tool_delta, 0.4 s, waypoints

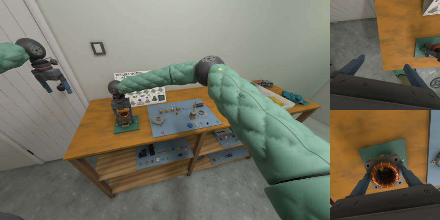R -281 511 575, 0 100 0, 97 0 24, 84. L -596 312 552, 0 100 0, 100 0 -7, 110. Camera 1460, 0 63 78, 100 -1 0

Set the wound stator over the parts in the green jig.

R500500506500500500491 L500500500
